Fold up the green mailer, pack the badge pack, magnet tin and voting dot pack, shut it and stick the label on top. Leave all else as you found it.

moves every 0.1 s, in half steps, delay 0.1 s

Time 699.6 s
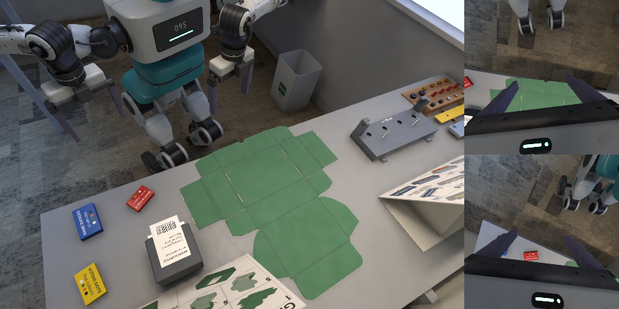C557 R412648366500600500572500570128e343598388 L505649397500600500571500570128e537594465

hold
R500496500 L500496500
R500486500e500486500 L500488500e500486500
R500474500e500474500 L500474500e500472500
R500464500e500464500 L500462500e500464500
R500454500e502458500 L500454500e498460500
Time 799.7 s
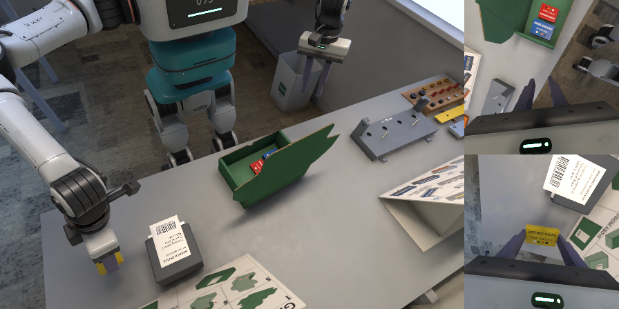C557 R439661287483598487559499419082e394577341 L571639403508599488412512546035e601567476

R595498589502504500500
R595500589502504500500
R595500589502504500500
R594502587502504500500
R594502587502504498500e570488491
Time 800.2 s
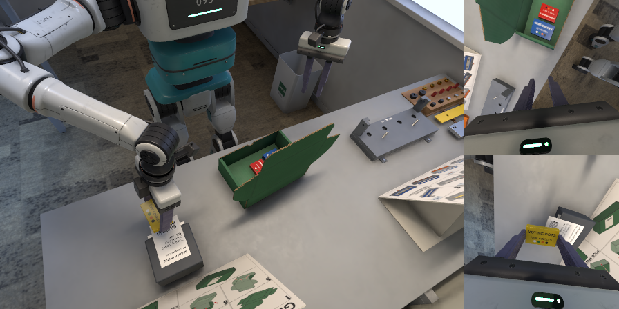C557 R463660308482598488556500417082e404575339 L571639402508599488412512546035e601567476

R594502586
R598502583500502500500
R600504581502504500500
R604504575
R605506571500502498500
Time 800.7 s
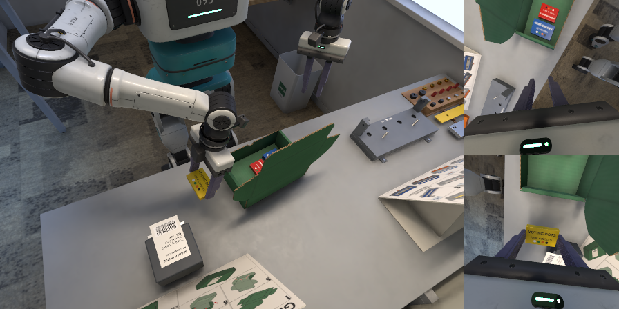C557 R490661331482598489553501415082e427573337 L571639402508599488412512546035e601567476

R609508562
R610508554
R597508543
R575508533e569510533
R539504517e537504519
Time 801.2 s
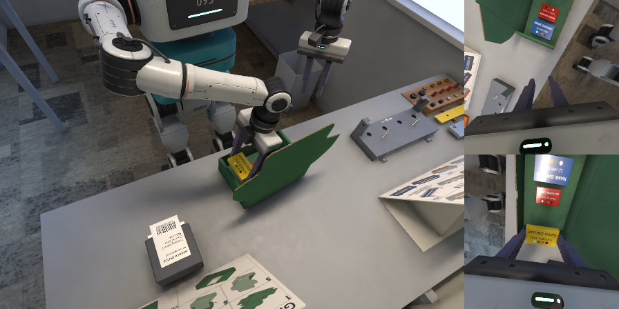C557 R520663347482598489552500415082e460578347 L571639402508599488412512546035e601567476

Re508496505
R500500498
hold
R502504500
R500536500
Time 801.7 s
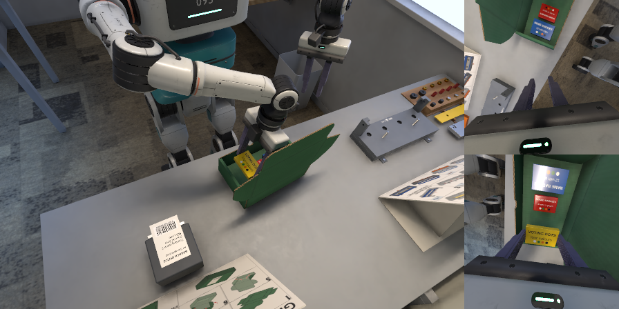C557 R521664347483598489553500415082e461578347 L571639402508599488412512546035e601567476

R500572500
R500590498
R500586500
R500566500
R500542500500500498514
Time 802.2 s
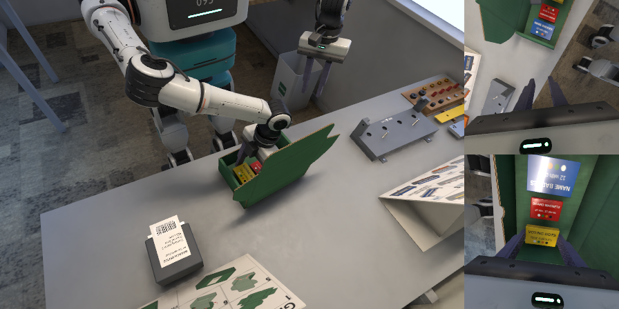C557 R521684347482598489553500415082e464590349 L571639402508599488412512546035e601567476

R500520500
hold
hold
hold
hold
R500452500 L511486453508516499500
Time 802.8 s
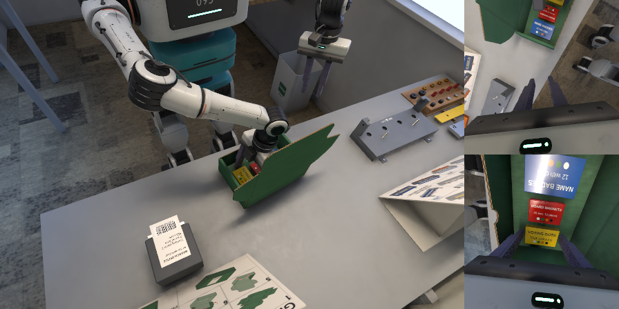C557 R521687347483598489553500415096e464591349 L571639402508599488412512546035e601567476

R498404500 L521474404514532499503
R496386496500500500497 L524470384516538501500
R494388496502500500486 L524470386516538501504
R485390493506500496500 L524468388514538499500e457482381
R475394484507500489482 L524470390512536499500e448486385
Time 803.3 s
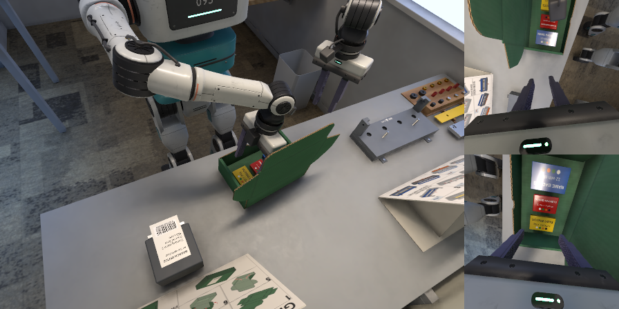C557 R520661347484598490553500415082e457575345 L576632377505600500430504571039e594561445

R466398478509500485500 L519474404510530499500e447496398
R464400472511500485485 L515482427508524497500e454506423
R469408460511500489500 L511490459504514498500
R478418441508500493494
R496444418504500500500
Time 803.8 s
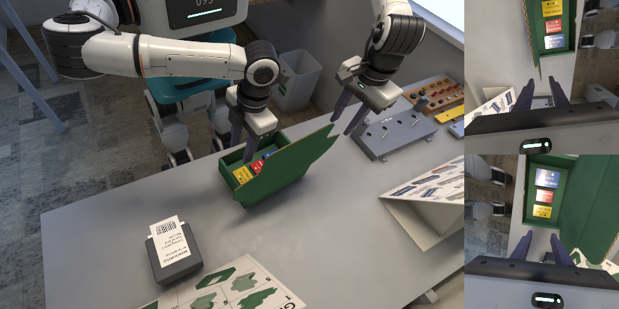C557 R512634338497600498553500415043e438565341 L580627358506600507447497585039e584561428

R511468403498500506497
R516486411497500510500
R513492431497500508500
R507498461496500504500
hold
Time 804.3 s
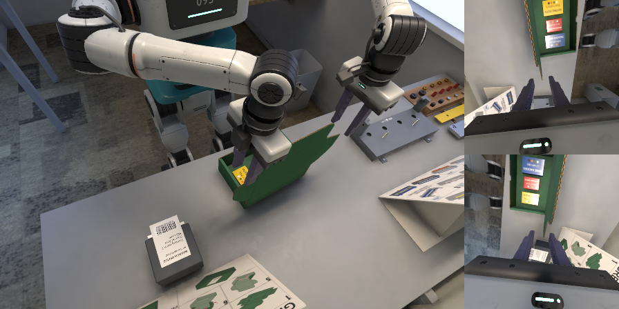C557 R513627318493600499553503415040e448566344 L580627358506600507447498585039e584561428

R500502498
hold
R500506500500500500497 L500506500500500500497
R500536500 L500536500
R500568500 L500566500
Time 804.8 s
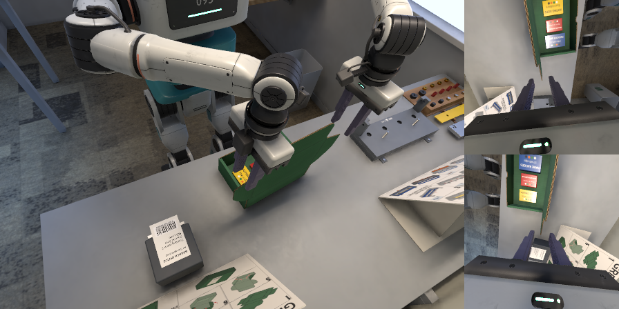C557 R514627316492600497553502415040e449566344 L580628358507600507447498585039e584561428

R500572498 L498570500
R500556500 L498554500
R500528502500500500497 L498528500
R500508500500500500463 L500510500500500502464
hold
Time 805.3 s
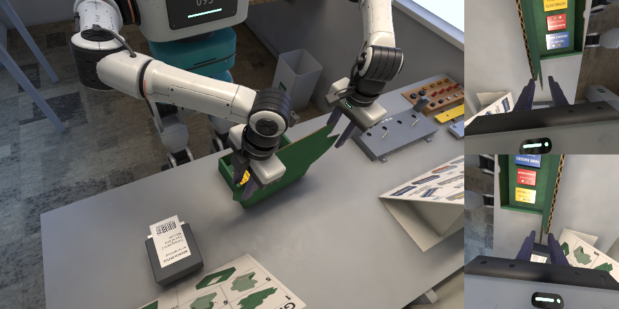C557 R514642316491600498553502415023e448573342 L580642358507600507447498585026e586568427

hold
hold
R500500502500504500500 L498498502500496500500
R497500508500528500500 L493498509500474498500
R493500519498554502500 L485498515502446498500
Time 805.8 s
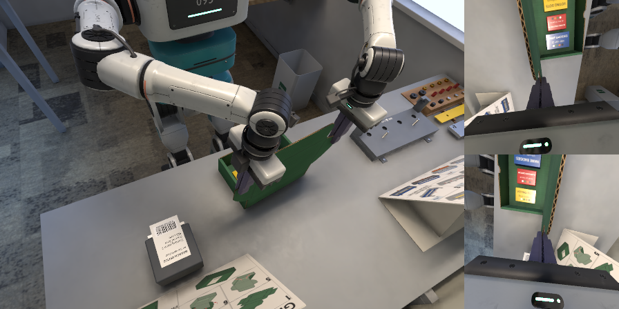C557 R513642317491600498550503413002e448573342 L580642359506600507443497582002e586567428

R492498531498578502500e494486500 L475498520502422498500
R495498538500594502500e494484500 L467498520502406498500e496482504
R503498542500602502500 L461498515502398498500
R509498541498604502500 L459498509502396498500
R517500541498602500500 L456500503500398498500
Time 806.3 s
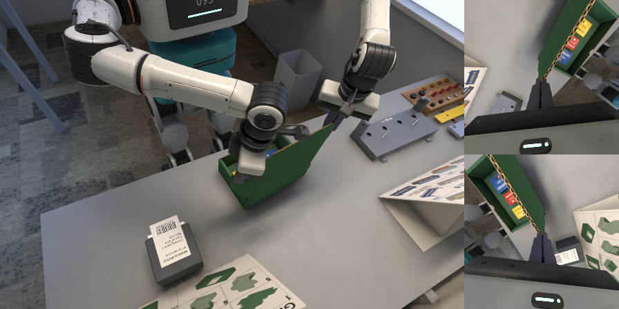C557 R512642324490599504481502402002e446570342 L573642363501599510403498525002e586565429

R519502539496598496500 L458502501496404496500
R517506539489588491500 L458506501488414495500e501474518
R511510537483574485500 L462510505479426491500
R499518536474546478500 L469518516469452486500
R486526535464520474500 L474524528462478479500
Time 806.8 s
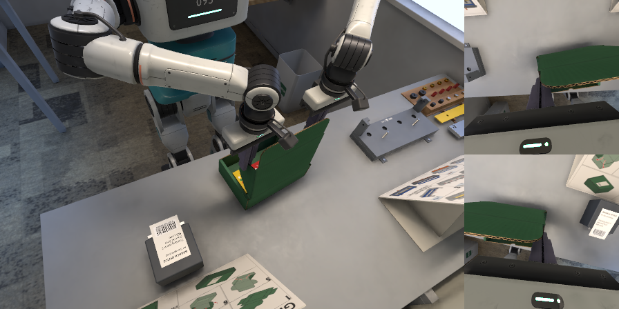C557 R516644336502600497411501454002e438564341 L561644364501600497420499440002e587557436

R476534536458506473500e456462503 L478532536458496473500
R472540534456498475500 L481538537458504471500
R472544530456492479500 L483544537462508471500
R473548522455490481500 L488546531464510469500
R483536515463490487524 L489534521472508476500
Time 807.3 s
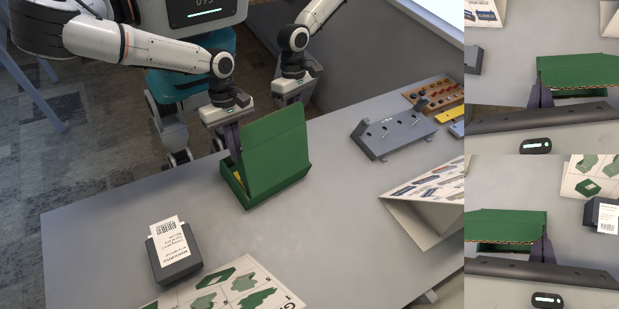C557 R510654345527587458412504452002e435560342 L556654374526587458419496442002e587554438

R490516507482492497500 L495516510487504489500
R498504500494496502500
R500500498
R484488505518502503500
R462462523548504505500
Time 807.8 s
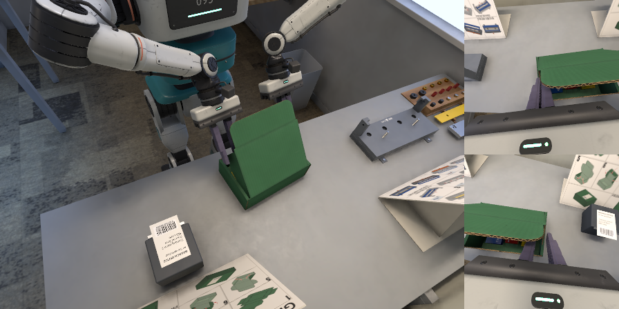C557 R508657347532581450415501447026e434560342 L555657376532580450417498445002e587557435

R452448524570504493500e334474504
R456456507575506477500e314516509
R465466488576510467503e322572513
R471470484580512462500e347610519
R475468484583514460500e391610524
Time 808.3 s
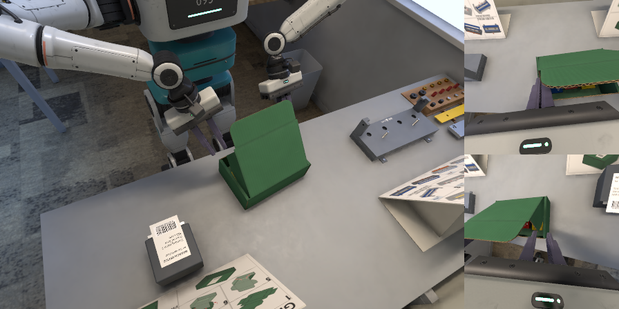C557 R497647349543590499416539463026e397564343 L555657376532580450417498445002e587557436

R485468489585514460500
R498466496587514458500 L500500500498500500500
R508466501589514458500
R516466505587514458500
R537468517579514460500
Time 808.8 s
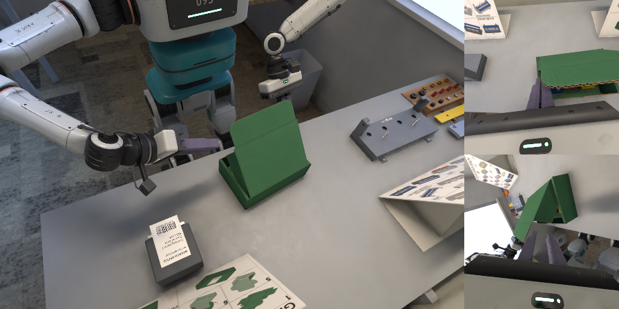C557 R495637346577538551443576531029e380592348 L555657376532580450417498445002e587557436

R558474532568512467500
R567486541541506481500
R563494540
R538498527
R513500511500500500471
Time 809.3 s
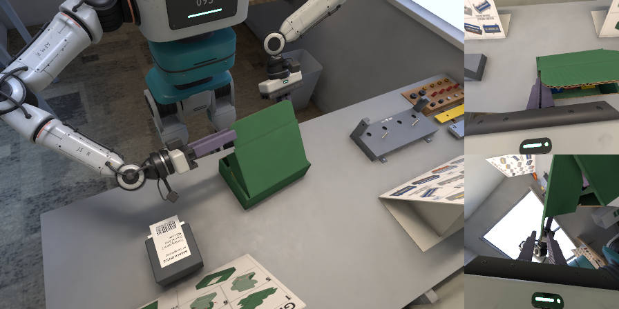C557 R509632354585500553460567563029e388603345 L555657376532580450417498445002e587557435

R500500502
hold
hold
hold
hold
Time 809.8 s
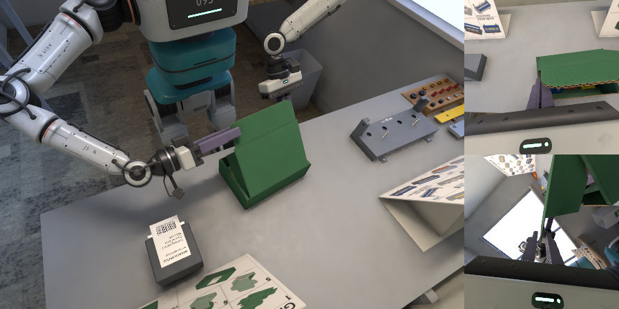C557 R510632355585500553461567563003e388604345 L555657376532580450417498445002e587557435

hold
hold
L502500500500502498524
L502500500502506496500e506508504
L502500500
L500494506502502500524
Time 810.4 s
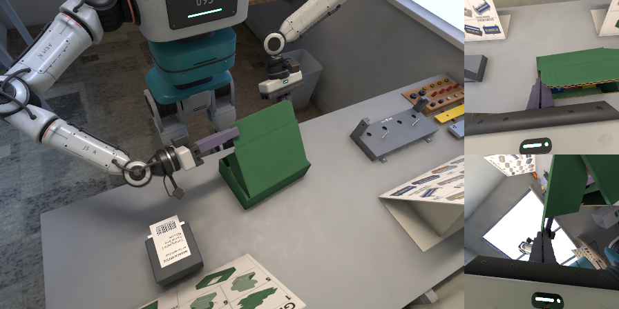C557 R510632355585500553461567563002e388604345 L555657376532580450415500447018e588558436

L503466538520512505500e529490566
L503436568539526507511e542482615
L509430566542548499500e528474616
L515436545535566489500
L503440520535576487507
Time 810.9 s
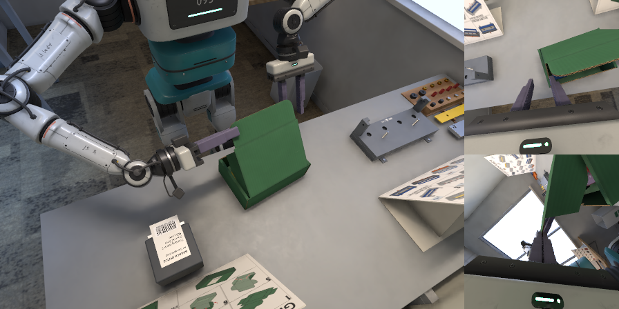C557 R510632355585500553461567563002e388604345 L557644388521591464404511473043e595553460

L476438496537586489500e492486497
R498506502490500495500 L446446472539592491504e480488439
R493514509471500482500e496506504 L424466453538592493500e463484398
R489526515448500468500e493516509 L409490438534584498500e449492375
R487540519426500453500e491530513 L403518429526568502500e443512372
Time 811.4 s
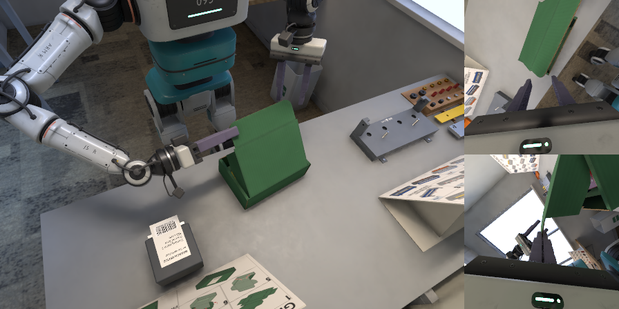C557 R510633356585500553465575556002e388604346 L547632384509598483414516548054e590549450

R489548517414500446500 L409534430518554505500e442526386
R491550513410500444500 L426532443512540505500e448528412
R495552508410500442500 L449522462506526504500e464522444
R498554504410502442500 L476510480500512502500e484512477
R502552498410502444500 Le500502498
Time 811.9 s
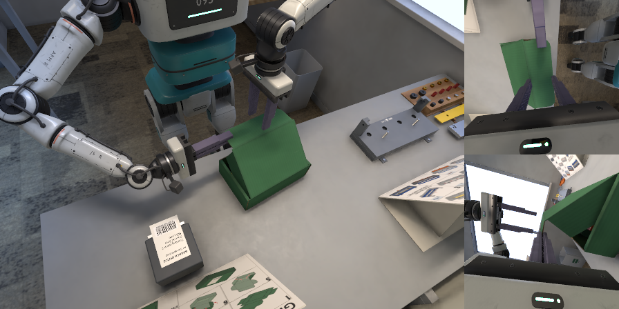C557 R507646360585499553511598484002e387614350 L525638368502600499446502584054e575554422

R505548492412502444500 L504500500
R507540491427500455500
R506524494454500473500 L502502500500500500500
R500504500494502498500 L500500500
R493488513540502527500
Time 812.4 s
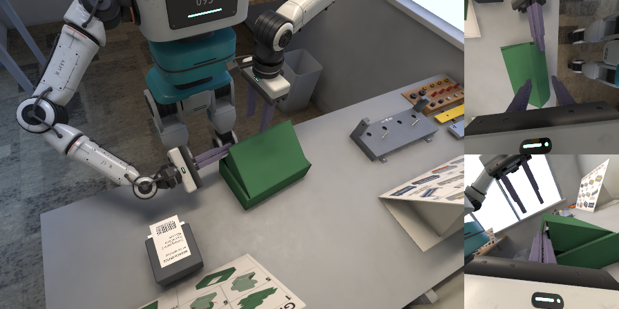C557 R508657359585499553545554429002e390625353 L525638367502600498447502585054e575555422

R487474521572500547500 L500518500
R487466519584498556500 L502558498
R491472513572498547534e487462487 L502572498
R494486506536498524500e495476490 L500542500
hold
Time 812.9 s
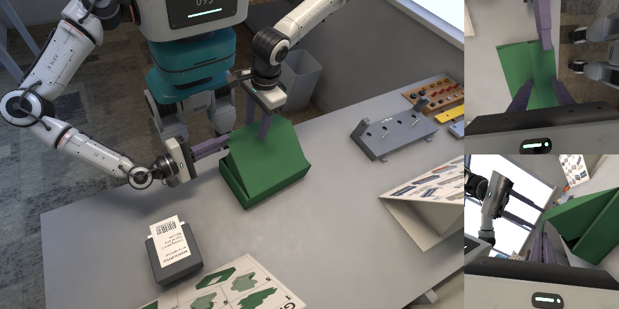C557 R506651362585500552516595474002e385617352 L525648367502600499447502585054e575559419

hold
hold
hold
hold
hold
R485500487500500502500
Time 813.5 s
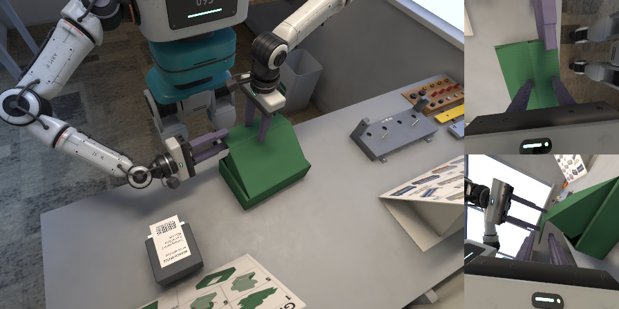C557 R505650363585500553514597478036e385616351 L525649367502600498447503585054e575560419

R449500458498500504500
R443498426493504517508
R477494405487508537500
R519492396482510553515
R545498399478512560500
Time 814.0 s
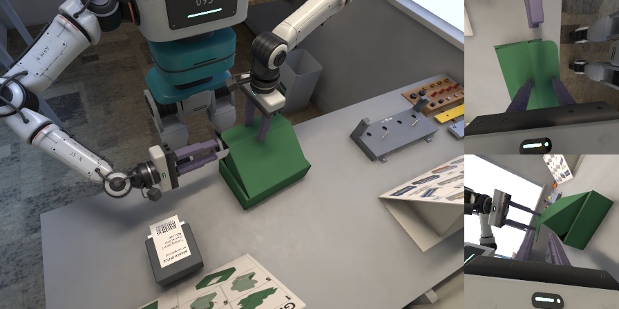C557 R497650349585515550499596473044e381608351 L525649367502600498447503585054e575560419

R564508409478512558506
R581522426480512554500e609440448
R592534443481512547505e629442455
R597542455483510543500
R596548469485510539500
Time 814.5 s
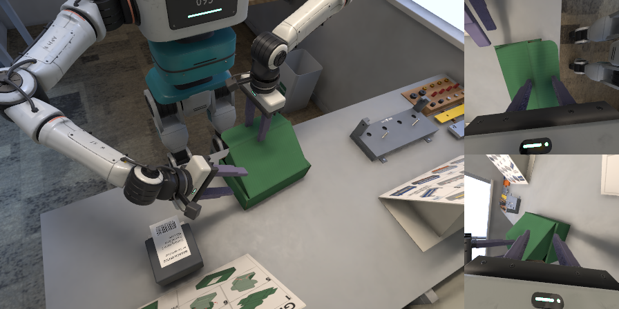C557 R515654326569564535450576459062e405592338 L525649367502600498447503585054e575560419

R593556489486508533500
R587566514491506521500
R581574536497504508500
R566572551498502502503
R544558555
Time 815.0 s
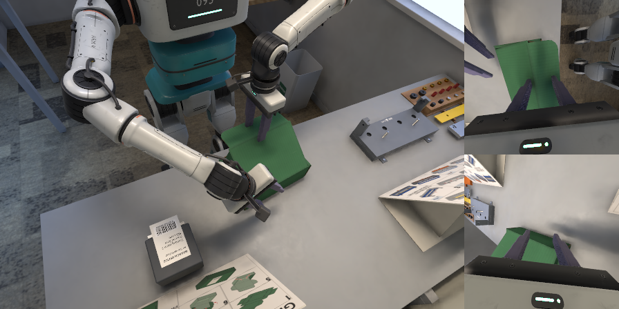C557 R539669324552582525431558457062e439591338 L525649367502600498447502585054e575560419

R525540544
R510520523
hold
hold
hold
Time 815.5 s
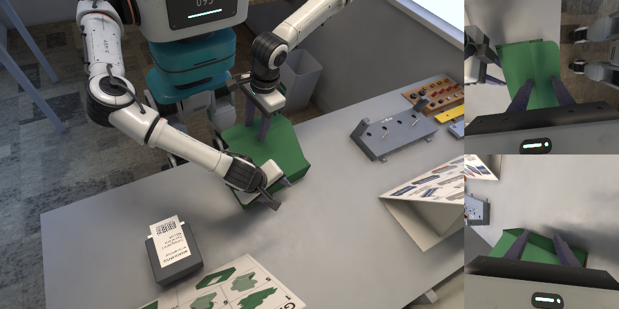C557 R546678333552582524431557456065e445595340 L525649367502600498447502585054e575560419

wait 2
L502506496487500493500
L504512494475500484500
L506514494469500480500e482466501
L507516489469500480500e476468496
L509518485477500484500
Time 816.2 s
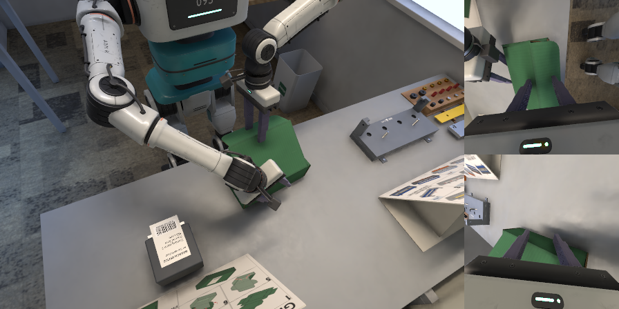C557 R546678333552582524431557456065e445595340 L526651366513597480448524582054e572554420

L511520483485500491500
L513522481496500496500
L513526481
L507530489494500494500
L500534500481500487500
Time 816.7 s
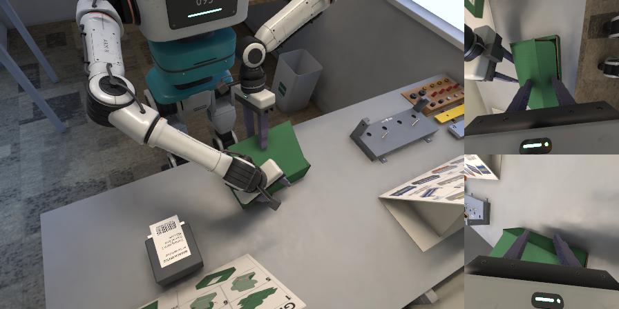C557 R546678333552582524431557456065e445595340 L528657362519594471450534580054e570556417

L497536508473500482500
L495534510473500484516
L491522513498498498500
L489512515523498514500
L491512513529500520500e525502516
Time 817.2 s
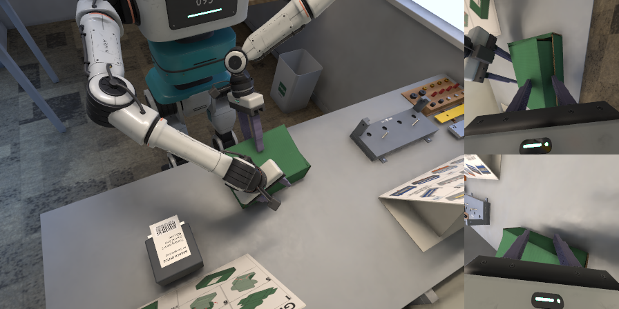C557 R546678333552582524431557457065e445595340 L527664365526588460453547575054e566558412

L491520513525500518500
L493526509521500515500
R496492494 L498528504517500511500
R478458477 L498530502513500509500
R455418457500500500497 L500530502510500505500
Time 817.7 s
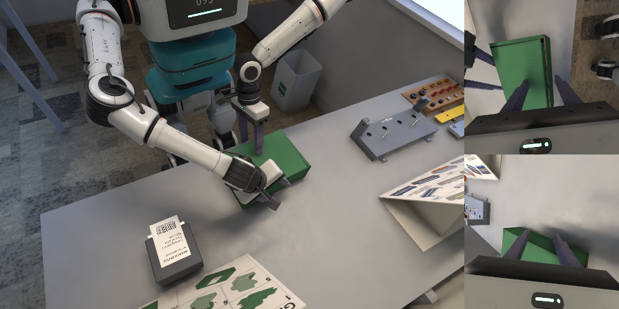C557 R545677333552582524431557457065e444594340 L525669367514597478449526582070e569562413

R434406453502504496500 L500520502
R421416458503508490492 L502502500502498502496
R407434467505514484500 L512466497502482504500
R396446473506518477494 L528428492502460506486
R388452480506520475500e345498521 L545426485501432510500e520464533
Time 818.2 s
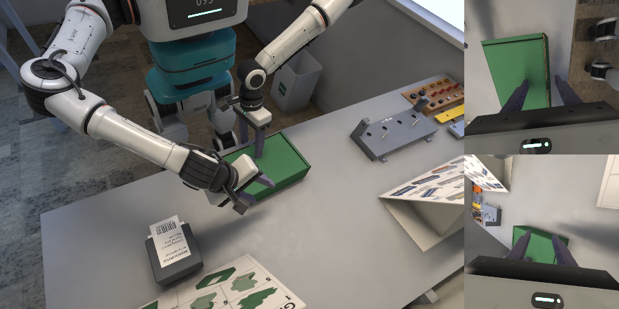C557 R524655321562576520433565464051e411584337 L527668367512598484440520577070e572561416

R386456482506522473495e348506539 L559452482501410514484e522480529
R388460482508522471500 L567470479501400514500e522492525
R386466482508522471494 L569474479501398514490
R382474480506524472500 L569474479501400514500
R382484478508524471495 L567476479501404514494
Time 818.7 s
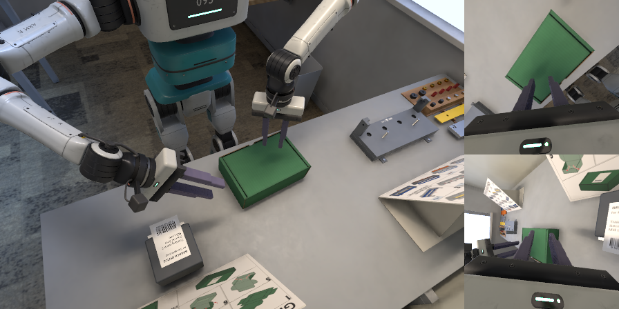C557 R492643316583556508446582481040e372588353 L544656362508600494400508502036e578559423

R384504474508524469500 L557480482501416512500
R386522474508526469496 L543486485501436508500
R388538472508526469500 L524492492500466504500
R392548472506526468496
R400558469506526468500
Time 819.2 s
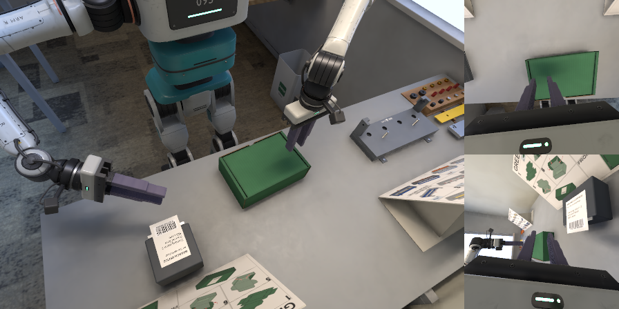C557 R460648310595530489470595498027e357590370 L555651358501600498415500447030e581560425

R412564468506524472500 L500500498500500498500
R458566475503516484500
R505562486500506494500e532532466
R520538495e526520472
R510512497
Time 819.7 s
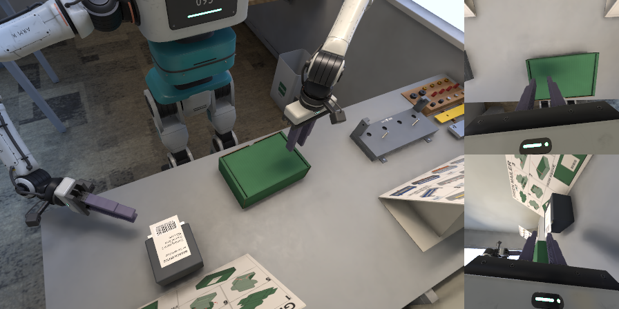C557 R447664304596514475486599504027e361597365 L555651358502600498415501447030e581560425

hold
hold
R528514492500502500497
R555528486
R559524488
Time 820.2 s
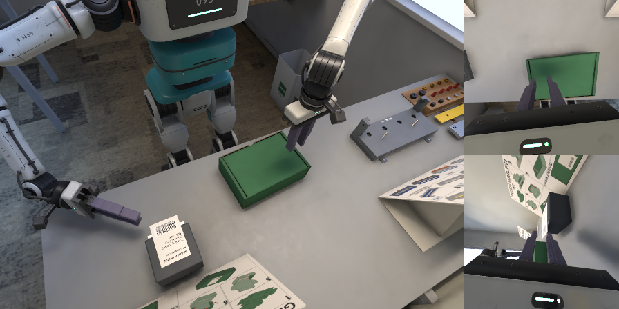C557 R452667303596514475487599503027e366601361 L555651358502600498415500447030e581560425

R545514489
R524504494
R508502497500500502476
hold
hold
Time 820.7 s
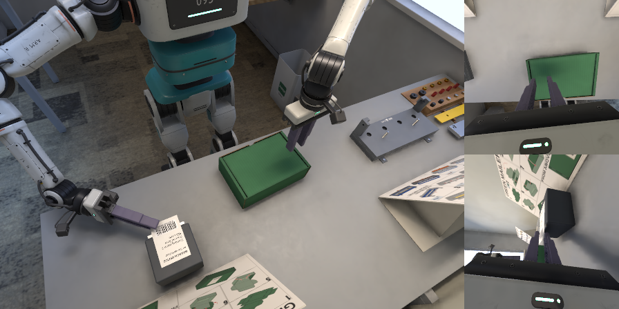C557 R460670301596514475486599503003e369603358 L555651358502600498415501447030e581560425

hold
R496492500
R484448503
R479408512500500500500
R513414541
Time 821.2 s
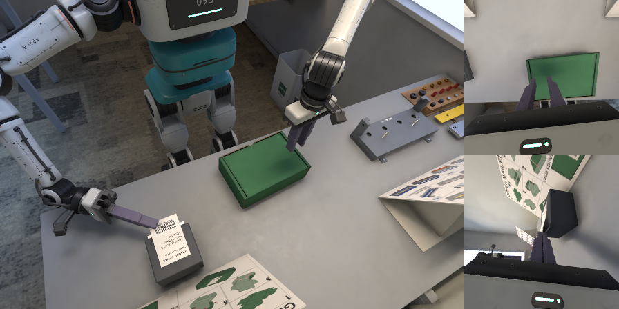C557 R459665301596514475486599504000e366600360 L555652358502600498415501447030e581560425

R559446568500496500500
R586474578
R594488580500496498500
R598494581
R598498581500496500500e526520472
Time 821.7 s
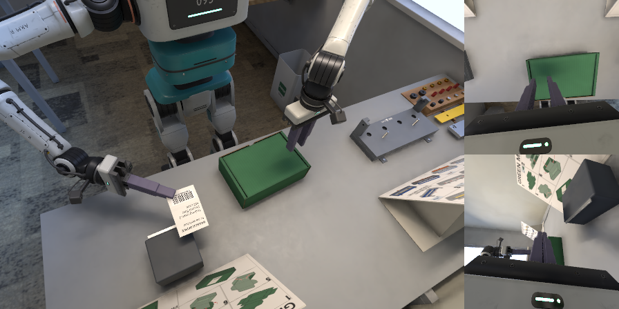C557 R474652318596514477486599503000e361595365 L555651358502600498415501447030e581560425

R598498583
R598496581500496500500
R596500583
R598498581500498500500e562554464
R598502579498496500500
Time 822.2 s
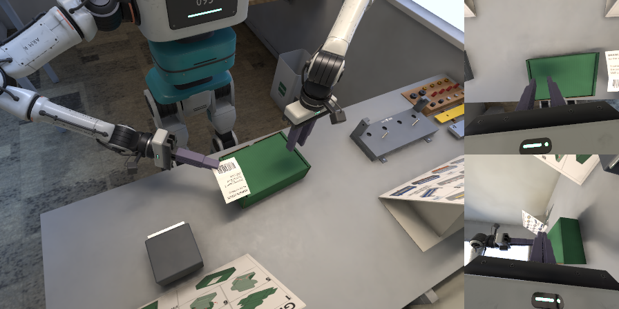C557 R502651340597514479487599503000e370605358 L555651358502600498415501447030e581560425

R593506574
R568522557500498502500
R541534535
R517524515500500500500
R504510504
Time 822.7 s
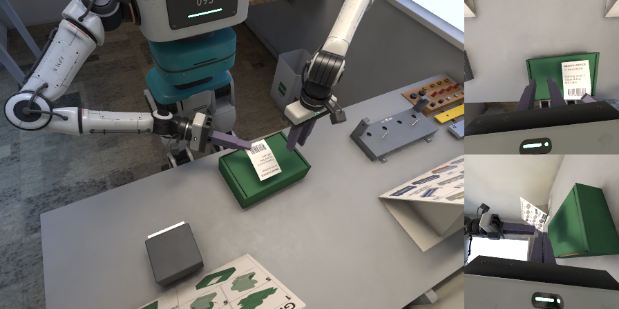C557 R523655357597514482486599503000e391619350 L555651358502600498415501447030e581560425

hold
hold
R500514498 L466520476500502500500
R500528498 L433540455500506500500e452520441
R496536500 L420552446500506500500
